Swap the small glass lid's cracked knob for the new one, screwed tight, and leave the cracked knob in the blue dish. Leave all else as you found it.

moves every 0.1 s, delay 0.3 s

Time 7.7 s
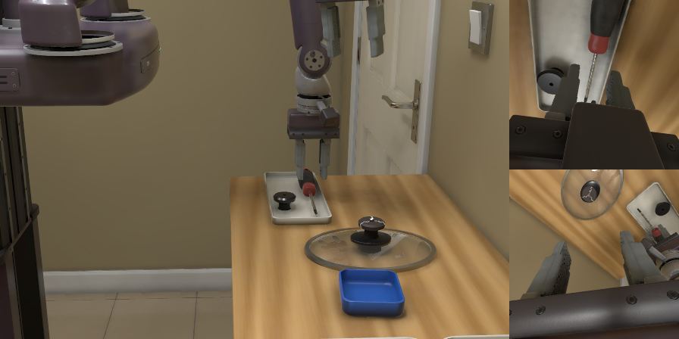C518 R542536514513599504416509553060e482437496 L530604569500600500600500504035e511480570

hold
R498499500
hold
L499506498500500500481
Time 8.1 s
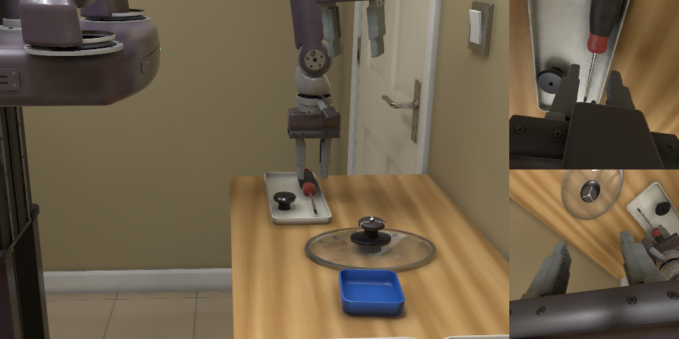C518 R542536514513599504416509553060e482437496 L530604569500600500600500504035e511480570

L498517496
L497524496500499500500
L497524498
L498517499
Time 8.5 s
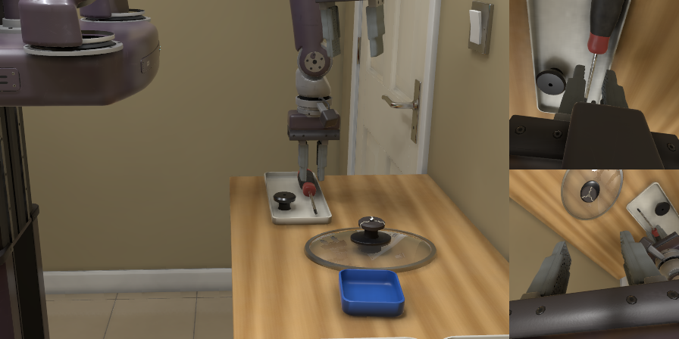C518 R542536514513599504416509553060e481437496 L530607568500600500600500504016e512483570

L499508500
hold
hold
hold
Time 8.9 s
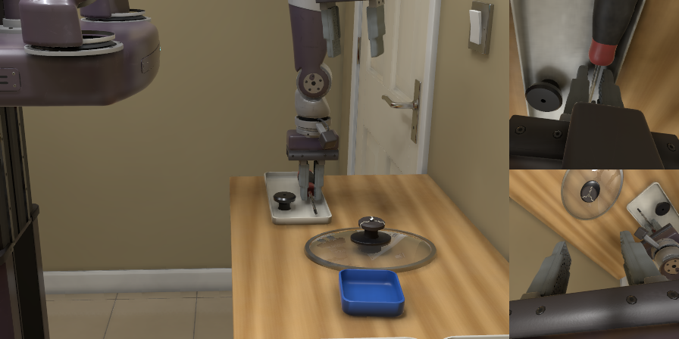C518 R542536514513599504416509553060e481437496 L530615567500600500600500505016e513490569

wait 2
L499501500
L499504500
L499505500
L499505500
